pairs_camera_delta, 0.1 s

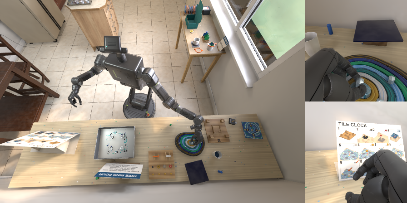R -688 32 1077, 30 87 39, -57 49 -66, 14, tips 15 26 125, 15 67 125, 7 43 74, -10 40 66, -21 39 59. L 357 366 1041, -38 69 61, -57 -70 44, 2, tips 18 -36 124, 16 -60 126, 6 -45 63, -10 -43 56, -22 -42 51. Base. Camera 1154, -2 -41 -91

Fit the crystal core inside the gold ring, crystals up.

R: position x=+0 y=+0 z=+0 grip=+1 thumb thumb_x=+0 thumb_y=-1 thumb_z=+0 index index_x=+0 index_y=+0 index_z=+0 middle middle_x=+0 middle_y=+0 middle_z=+0 ring ring_x=+0 ring_y=+0 ring_z=+0 little little_x=+0 little_y=+0 little_z=+0 | L: position x=-1 y=-1 z=-1 rotation rx=+0.2 ry=+0.0 rz=+0.1 grip=-2 thumb thumb_x=-3 thumb_y=-12 thumb_z=-4 index index_x=+2 index_y=+15 index_z=-6 middle middle_x=+0 middle_y=+0 middle_z=+0 ring ring_x=+0 ring_y=+0 ring_z=+0 little little_x=+0 little_y=+0 little_z=+0 | base forward=+0 left=+0 turn_left=+0.0
